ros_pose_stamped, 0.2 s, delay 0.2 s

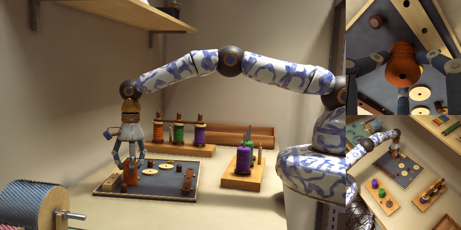R 692 80 851, 0 1 -100, 51 -86 0, 44, tips 0 -31 147, 25 15 147, -26 15 146. Base. Camera 258 1121 1189, 27 -95 -14, -96 -27 2
pose: {position: {x: 0.6921, y: 0.0802, z: 0.8513}, orientation: {x: -0.965, y: -0.264, z: -0.002, w: 0.003}}
gripper: {position: 0.0440}
thumb: {thumb_x: 0.0000, thumb_y: -0.0306, thumb_z: 0.1468}
index: {index_x: 0.0249, index_y: 0.0146, index_z: 0.1470}
middle: {middle_x: -0.0264, middle_y: 0.0153, middle_z: 0.1465}
base: {forward: 0.0000, left: 0.0000, turn_left: 0.000}

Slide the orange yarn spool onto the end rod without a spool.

pose: {position: {x: 0.6923, y: 0.0803, z: 0.8617}, orientation: {x: -0.965, y: -0.264, z: -0.002, w: 0.003}}
gripper: {position: 0.0257}
thumb: {thumb_x: 0.0000, thumb_y: -0.0165, thumb_z: 0.1427}
index: {index_x: 0.0121, index_y: 0.0066, index_z: 0.1404}
middle: {middle_x: -0.0091, middle_y: 0.0058, middle_z: 0.1405}
base: {forward: 0.0001, left: 0.0000, turn_left: 0.000}
